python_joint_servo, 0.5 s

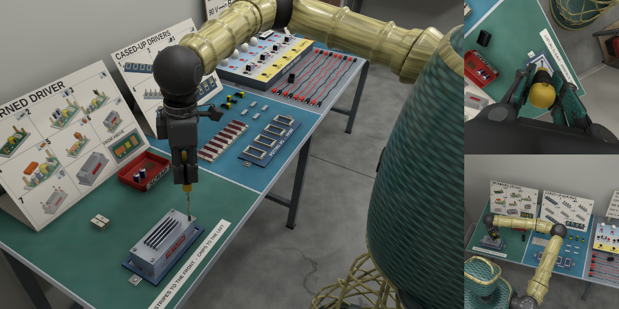R joints 95 13 92 110 -84 -91 58, 562 177 212, 0 0 -100, -62 78 0, 31. Torso joints 637. Base. Camera 197 647 726, 37 -69 -62, -87 -49 3
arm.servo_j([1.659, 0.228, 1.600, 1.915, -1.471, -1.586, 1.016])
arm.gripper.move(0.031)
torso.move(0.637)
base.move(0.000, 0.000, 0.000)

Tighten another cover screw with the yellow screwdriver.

arm.servo_j([1.692, 0.228, 1.565, 1.917, -1.450, -1.551, 2.048])
arm.gripper.move(0.025)
torso.move(0.636)
